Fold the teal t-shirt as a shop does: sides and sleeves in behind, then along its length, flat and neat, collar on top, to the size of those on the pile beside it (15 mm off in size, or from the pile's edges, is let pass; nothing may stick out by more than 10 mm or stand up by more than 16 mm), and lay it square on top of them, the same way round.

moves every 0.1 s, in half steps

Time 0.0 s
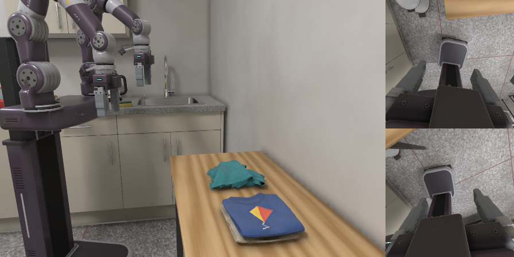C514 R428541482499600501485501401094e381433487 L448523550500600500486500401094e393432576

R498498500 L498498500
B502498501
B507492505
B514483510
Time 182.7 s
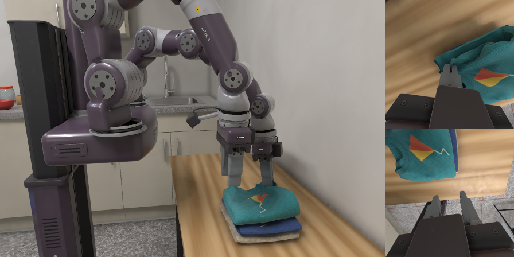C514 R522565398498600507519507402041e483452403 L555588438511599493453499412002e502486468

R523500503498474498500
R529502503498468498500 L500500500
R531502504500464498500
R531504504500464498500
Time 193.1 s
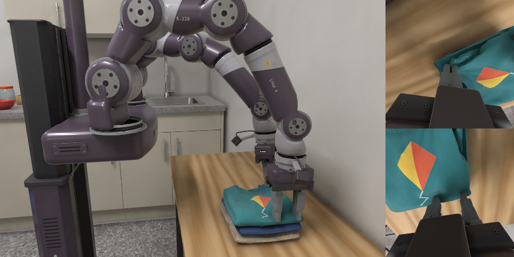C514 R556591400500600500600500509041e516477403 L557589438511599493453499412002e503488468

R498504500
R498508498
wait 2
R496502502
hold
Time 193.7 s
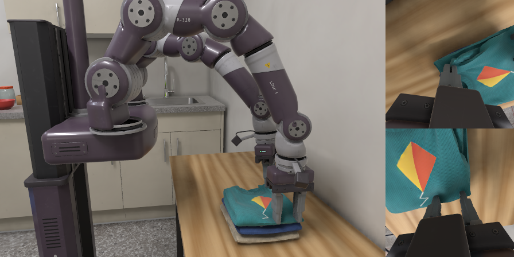C514 R556592399500600500600500509041e517478403 L557589438511599493453499412002e503488468

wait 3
R496504502
R496508502
hold
R496506500
hold
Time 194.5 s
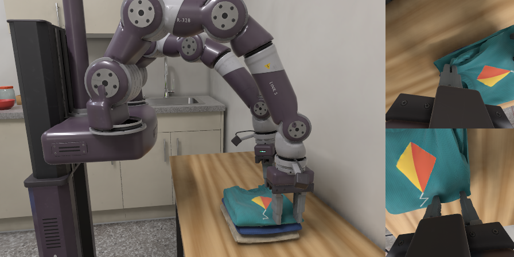C514 R556593399501600500600499509040e517478403 L557589438511599493453499412002e503488468

hold
R496490502
R492476501
R482468498
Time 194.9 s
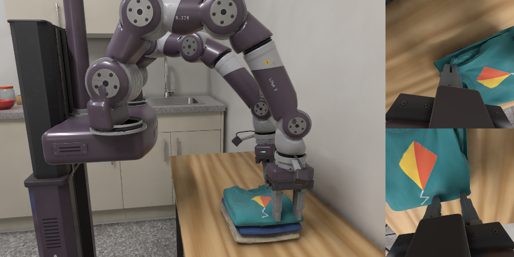C514 R555590399500600500600500509041e516476403 L557589438511599493453499412002e503488468

R471470497
R468492498
R471518497
R484530498
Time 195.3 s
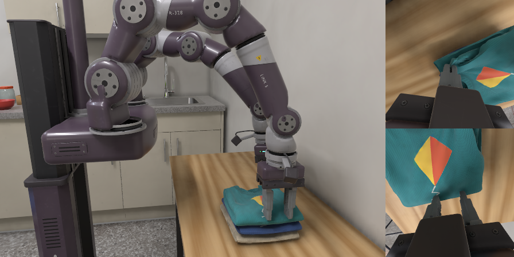C514 R549590398500600500600500509041e513473403 L557589438511599493453499412002e503488468

R494528501
R496516502
hold
hold
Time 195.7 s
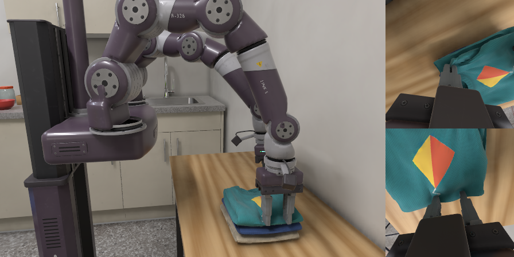C514 R549593398501600500600499509041e514476402 L557589438511599493453499412002e503488468

R496504502
hold
R496500502
R496488502
R494474503
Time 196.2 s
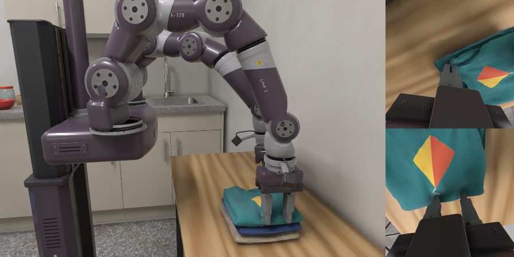C514 R549591398500600500600500509041e514475402 L557589438511599493453499412002e503488468

R490464501
R480462500
R460472501
R442484501
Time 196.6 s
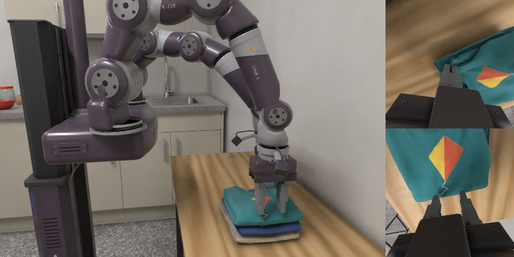C514 R544585398500600500600500509041e509469403 L557589438511599493453499412002e503488468

R434492502
R440500501
R457520495
R479540491
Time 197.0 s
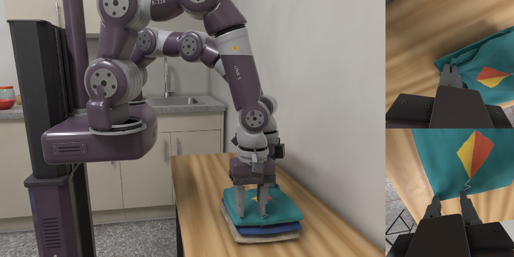C514 R533588397500600500600500509041e505466402 L557589438511599493453499412002e503488468

R493542491
R497530494
R498514498
hold
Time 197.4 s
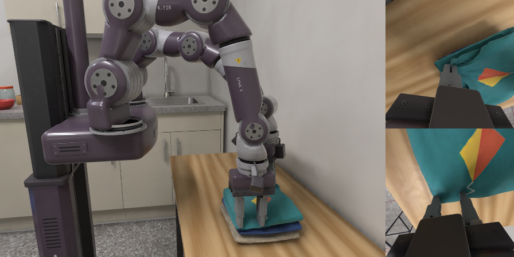C514 R533593396500600500600500509040e508471400 L557589438511599493453499412002e503488468

hold
hold
R498494500500500500493
R496484502500502500500
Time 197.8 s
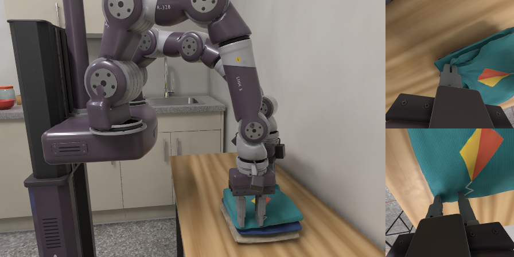C514 R533592396500600500600500509034e508471400 L557589438511599493453499412002e503488468

R494470503498506500493
R495458507498510500500
R495458509500518498493
R491466511502526498500
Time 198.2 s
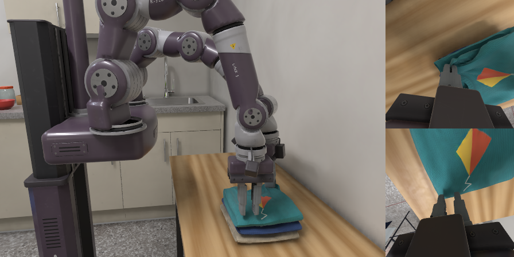C514 R532585397501600500600499499020e504465402 L557589438511599493453499412002e503488468

R492472515504532498493
R491476521504536498500
R489480526503538496495
R487482528503538496500
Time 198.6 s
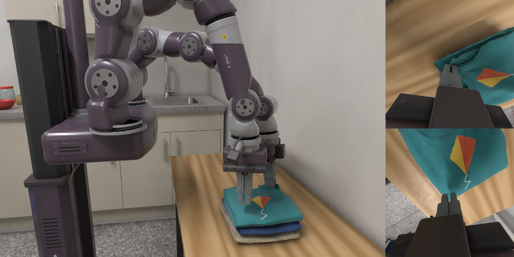C514 R530580401504600501596497473006e499460404 L557589438511599493453499412002e503488468

R488484530503538496500
R488486532503538496500
R488490532504538498500
R490492531504538498500
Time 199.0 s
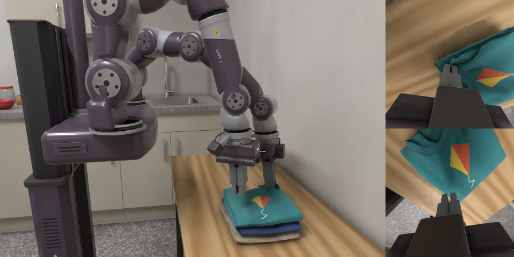C514 R528578407507600502585496447006e496457407 L557589438511599493453499412002e503488468

R489496529505538495504
R489498529505538495504
R492498531505538495500
R492498531506538497497
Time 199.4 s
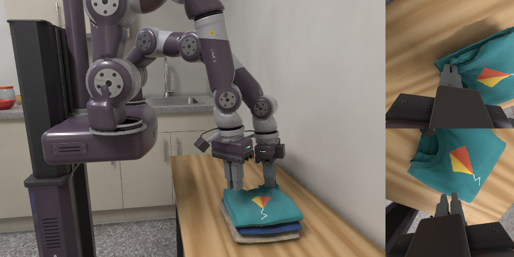C514 R526578413511599503566495425009e495456410 L557589438511599493453499412002e503488468

R492498531506538497500
R492498533505538495500
R492500533505538495500
R492500533505536495500
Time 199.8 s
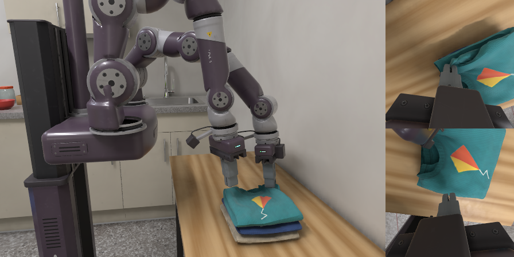C514 R525578420514599503543497410002e496455415 L557589438511599493453499412002e503488468

R494500533506534497500
R493500529506530497500
R495500523504524498500
R496500517502516498500
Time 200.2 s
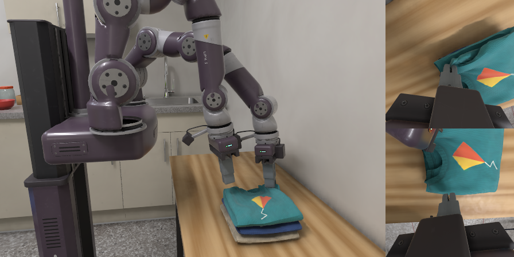C514 R524579425516599502524498403002e497455419 L557589438511599493453499412002e503488468

hold
hold
hold
hold
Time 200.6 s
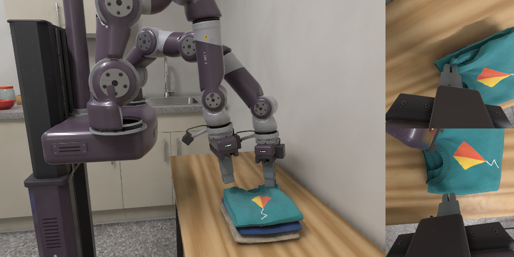C514 R524579425517599502522499402002e497455420 L557589438511599493453499412002e503488468

R501500506
R503500512500500502500
R508502517500500504500
R509504521499500506500
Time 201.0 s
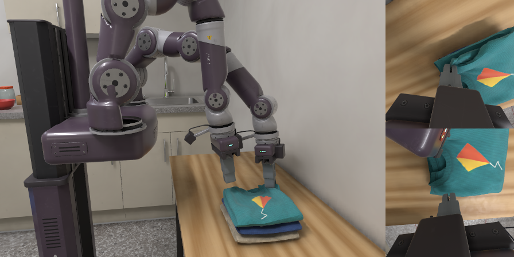C514 R525580428515599503522499402002e500455421 L557589438511599493453499412002e503488468

R511508523499500508500
R509512523499500508500
R507514521499500508500
R504514518499500506500
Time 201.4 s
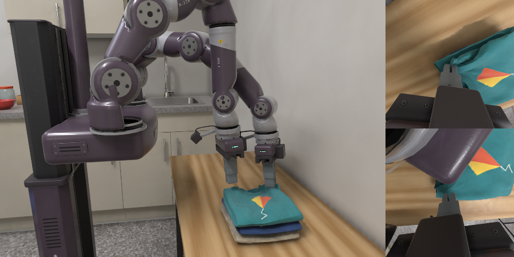C514 R527582432508600502522500402002e509457427 L557589438511599492451498413002e503488468

R504516514498500504500 L496498500500498500500
R499522510
R497530506
R494536503
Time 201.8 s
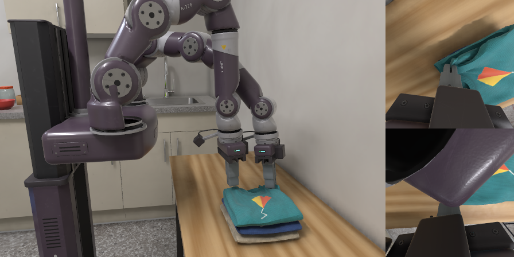C514 R528586434507600503523501403002e510460428 L557590438511599489449496414002e503488469

R488536501
R482534498496502502500 L496492498
R475528497
R467526492
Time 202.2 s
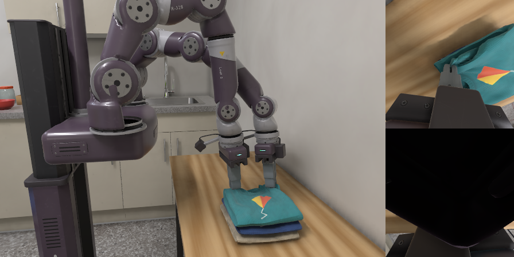C514 R531588436511599505523503403002e507464427 L557589438509599488448495415002e504488469

R452534488
R446538484
R454534487
hold
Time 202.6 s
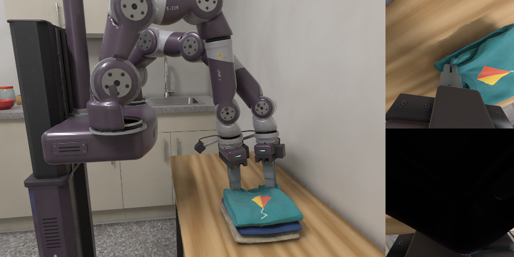C514 R531589436512599506523503403002e505466426 L557589438511599488448495415002e504488469

hold
hold
R494500499500500500500 L498498500502504498500
hold
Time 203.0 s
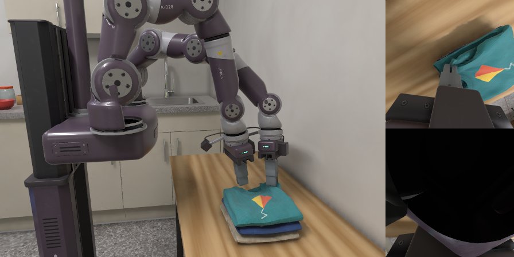C514 R540584440521597511527505404002e502466425 L559586438500598482447484417002e506489471

hold
R430542472
hold
hold
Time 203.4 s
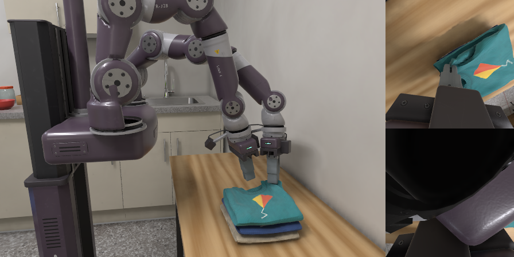C514 R541583440525596511528504404002e499465424 L559586438499598482446484417002e507490472

R417542468
R411542466
R405542463
R400542460
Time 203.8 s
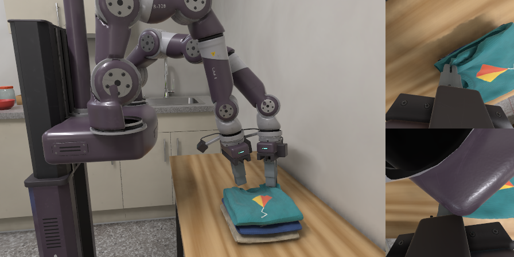C514 R530588436516598508526503403002e498466424 L558589438507599487448492415002e505489471

R436518472
R470496484
R472496483
R470494484498502502500 L498498502
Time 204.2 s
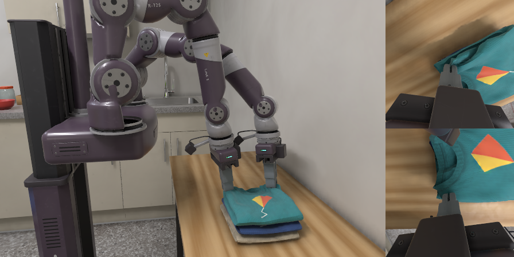C514 R524588433514599507524503403002e496465422 L558589438509599487449494414002e504489470

R472494483
R472494483
R474494481
R474492481
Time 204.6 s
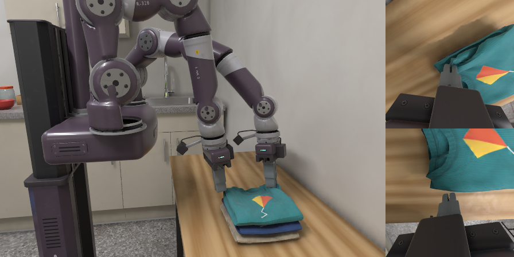C514 R518587429513599506524503403002e490464419 L558589438509599487448494415002e504489470

R477492481
R480494482
R482494486
R487494492
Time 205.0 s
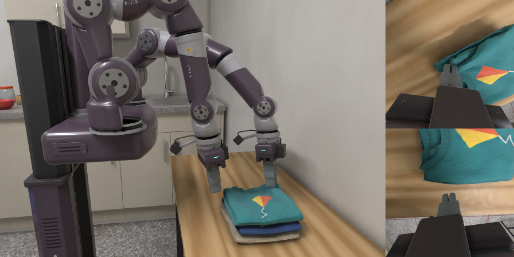C514 R515586425513599506524503403002e485463416 L558589438509599487448494415002e504489470

hold
hold
hold
R497492492498500502500
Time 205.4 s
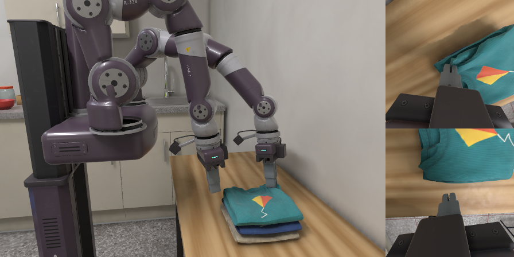C514 R514585425513599506524503403002e485463416 L558589438509599487448494415002e504489470

R496484484497502504500
R499472474497504506500
R500466464495504511500
R500464452494504513500
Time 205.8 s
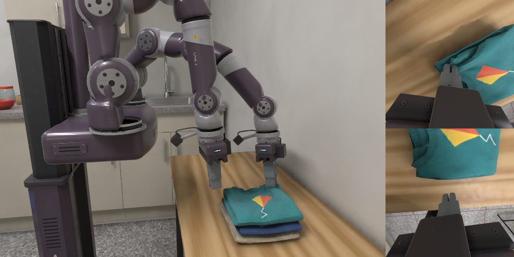C514 R514579418507600503521502402002e490456414 L558589438509599487448494415002e504489470

R501470445494506513500
R503476443497506508500
R503482441499504506500
R502482437500504504500
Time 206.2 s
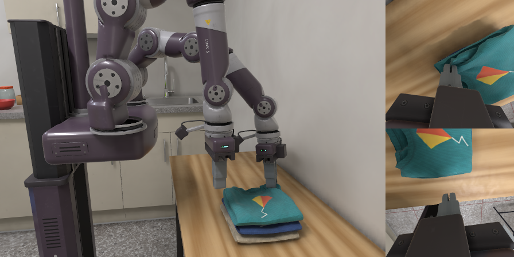C514 R516574406501600502518502402002e497450407 L558589438509599487448494415002e504489470

R504484435501504506500
R508486435501504506500
R510488434501502506500
R510490436500502504500
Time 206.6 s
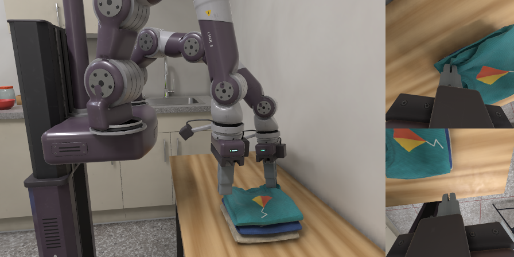C514 R518571393497600505516505401002e496449398 L558589438509599487448494415002e504489470

R509492442500504504500
R507496457
R506498469500502502500
R502498484
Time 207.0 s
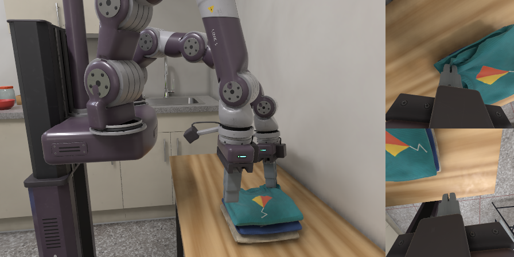C514 R520571384496600506514507401002e497450392 L558589438509599487448494415002e504488470

hold
hold
R498498502
hold
hold
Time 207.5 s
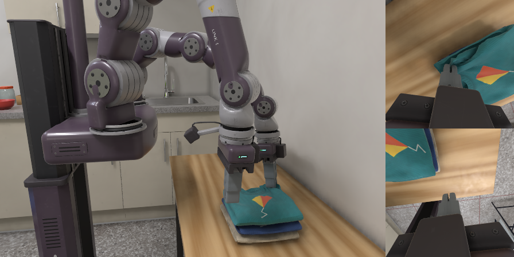C514 R520571384496600506514506401002e497450392 L558589438509599487448494415002e504489470

R498498502
R498498504
hold
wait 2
L498500502500500500516
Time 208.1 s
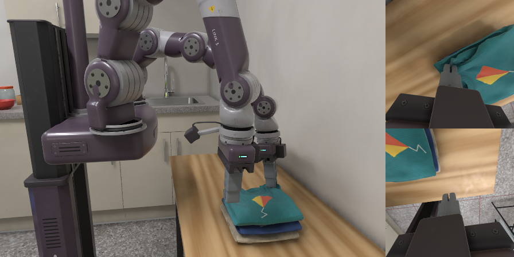C514 R520571384496600506514506401002e497450392 L558589438509599487448494415002e504489470

hold
L498500502
L498500502
L498502502
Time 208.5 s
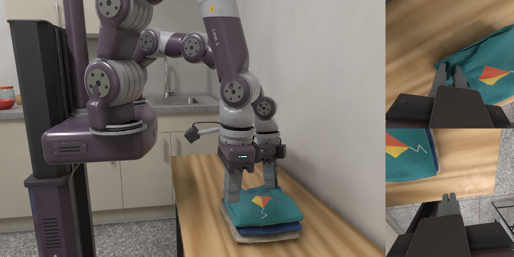C514 R520571384496600506514506401002e497450392 L558590438509599487448494415018e504489470

L500502502
hold
L498498502
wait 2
L501494506
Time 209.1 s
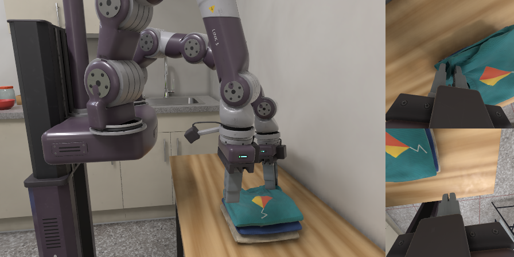C514 R520571384496600506514506401002e497450392 L558590438509599487448494415018e505489470

L503488510
L503478512502498500500
L503470512504498500500
L501466510506496499500
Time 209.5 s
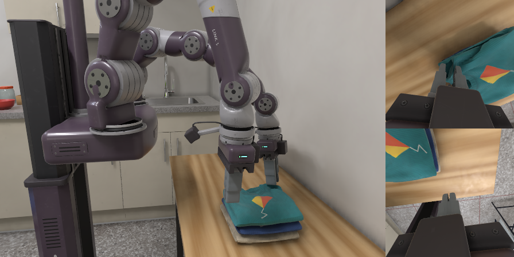C514 R520571384496600506514506401002e497450392 L559586440509599489449495414018e504487471

L499466508506494499500
L500472504506494497500
L498480504504496500500
L498488502
